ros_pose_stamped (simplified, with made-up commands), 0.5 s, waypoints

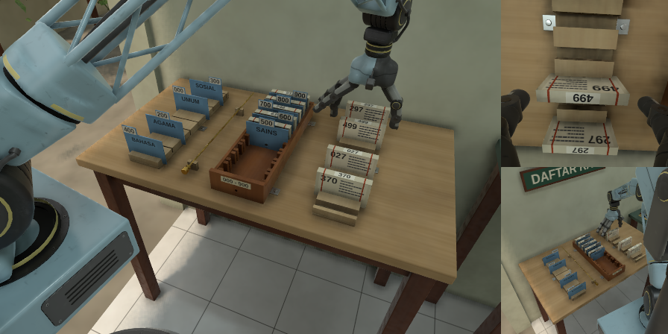R 837 -284 102, 0 0 -100, -14 99 0, 139, tips 0 -82 176, 30 124 157, 0 80 178, -30 124 157. Base. Camera -18 -456 613, 65 41 -64, 52 -85 -2
pose: {position: {x: 0.8374, y: -0.2840, z: 0.1022}, orientation: {x: 0.069, y: -0.998, z: 0.001, w: 0.001}}
gripper: {position: 0.1393}
thumb: {thumb_x: 0.0000, thumb_y: -0.0824, thumb_z: 0.1762}
index: {index_x: 0.0303, index_y: 0.1244, index_z: 0.1571}
middle: {middle_x: 0.0000, middle_y: 0.0802, middle_z: 0.1782}
ring: {ring_x: -0.0303, ring_y: 0.1241, ring_z: 0.1572}
base: {forward: 0.0000, left: 0.0000, turn_left: 0.000}

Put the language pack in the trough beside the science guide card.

pose: {position: {x: 0.8371, y: -0.2838, z: 0.0760}, orientation: {x: 0.068, y: -0.998, z: 0.002, w: 0.000}}
gripper: {position: 0.1224}
thumb: {thumb_x: 0.0000, thumb_y: -0.0740, thumb_z: 0.1764}
index: {index_x: 0.0303, index_y: 0.1245, index_z: 0.1570}
middle: {middle_x: 0.0000, middle_y: 0.0735, middle_z: 0.1782}
ring: {ring_x: -0.0303, ring_y: 0.1238, ring_z: 0.1573}
base: {forward: 0.0001, left: 0.0000, turn_left: 0.000}
